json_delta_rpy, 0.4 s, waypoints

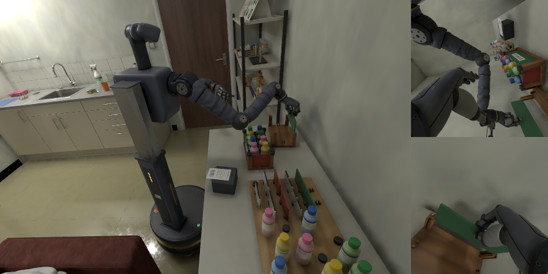R 429 -713 960, 2 -6 -100, 27 -96 7, 0, tips 15 42 124, 24 55 126, 6 55 125, -10 43 56, -22 42 51. L 387 -332 1074, -4 -96 -28, 98 1 -18, 96, tips 15 12 123, 21 -106 124, 4 -106 125, -13 -107 122, -28 -104 102. Base. Camera -756 -765 1572, 73 42 -54, 42 -90 -13

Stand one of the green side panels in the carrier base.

{"right": {"position": {"x": 0.0, "y": -0.1, "z": -32.0}, "thumb": {"thumb_x": 9.0, "thumb_y": 48.0, "thumb_z": -35.0}, "index": {"index_x": -6.7, "index_y": -28.6, "index_z": -16.5}, "middle": {"middle_x": -1.3, "middle_y": -25.8, "middle_z": -17.0}, "ring": {"ring_x": -0.1, "ring_y": 0.3, "ring_z": -0.1}, "little": {"little_x": 0.4, "little_y": 0.0, "little_z": -0.1}}, "left": {"position": {"x": 0.0, "y": 0.0, "z": 0.1}}}
